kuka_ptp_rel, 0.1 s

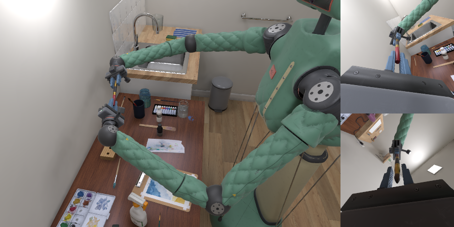R joints 64 42 -68 77 -20 65 115, 892 -141 451, -11 99 -1, -89 -9 44, 25. L joints 37 16 -23 88 -74 64 -113, 877 1 448, 10 -100 1, -63 -7 -78, 12. Torso joints 861. Base. Camera 635 842 1130, -2 -75 -66, -100 1 2

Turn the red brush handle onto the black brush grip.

R: PTP_REL {A1 -1.47, A2 -0.55, A3 2.61, A4 0.02, A5 -2.04, A6 0.31, A7 -10.15}
L: PTP_REL {A1 0.26, A2 0.87, A3 -1.12, A4 0.28, A5 0.90, A6 -1.39, A7 11.39}
L: GRIP(0.1)
